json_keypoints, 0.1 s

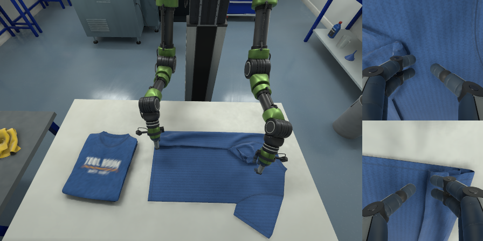R 598 -280 873, 0 0 -100, -98 -20 0, 22, tips 0 -19 145, 12 20 146, -12 20 146. L 717 209 873, 0 0 -100, 95 -32 0, 22, tips 0 21 145, 12 -19 146, -12 -19 147. Base. Camera 1029 -154 1677, -58 0 -81, 0 100 0
{"right": {"points": [597.9, -280.5, 992.6, 619.0, -276.0, 872.7, 577.7, -284.4, 872.5], "thumb": [0.0, -19.3, 145.4], "index": [11.5, 19.9, 146.3], "middle": [-11.5, 19.9, 146.3]}, "left": {"points": [716.9, 208.8, 993.0, 737.3, 202.2, 873.0, 697.3, 215.7, 872.9], "thumb": [0.0, 20.6, 145.0], "index": [11.5, -18.8, 146.4], "middle": [-11.5, -18.5, 146.6]}, "base": [0.0, 0.0, 0.000]}

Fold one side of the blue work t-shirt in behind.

{"right": {"points": [579.3, -278.2, 989.9, 597.7, -275.0, 869.9, 561.6, -280.7, 869.8], "thumb": [0.0, -17.3, 145.4], "index": [11.5, 18.9, 146.3], "middle": [-11.5, 18.9, 146.3]}, "left": {"points": [688.4, 201.4, 991.1, 706.9, 194.1, 871.2, 670.5, 208.9, 871.1], "thumb": [0.0, 19.6, 145.0], "index": [11.5, -17.8, 146.4], "middle": [-11.5, -17.5, 146.6]}}
